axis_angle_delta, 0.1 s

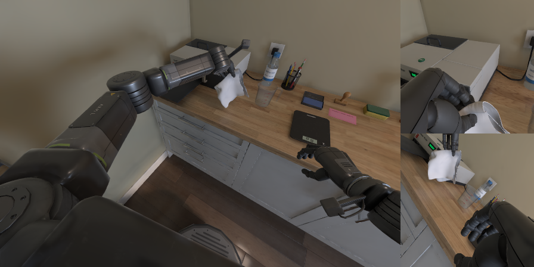R 392 -185 1062, 38 17 -91, 82 38 42, 28, tips 15 25 124, 21 68 125, 4 68 125, -13 69 122, -28 71 109. L 748 137 1115, 45 -40 -80, -81 -56 -18, 0, tips 14 -36 124, 23 -51 125, 4 -51 126, -12 -47 122, -28 -49 109. Base. Head 22 50. Camera 64 28 1477, 59 24 -77, 38 -93 0

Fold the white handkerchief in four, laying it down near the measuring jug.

right position: 0.0 0.0 0.0; rotation: -0.69 -0.73 -0.06 0.1; gripper: 2.8; thumb: 0.0 0.0 0.0; index: 0.0 0.0 0.0; middle: 0.0 0.0 0.0; ring: 0.0 0.0 0.0; little: 0.0 0.1 0.0
left position: 0.0 0.0 0.0; thumb: 0.4 -2.1 -0.8; index: -0.2 1.1 -0.5; middle: 0.1 0.8 -0.4; ring: 0.0 0.2 -0.1; little: 0.0 -0.1 0.0
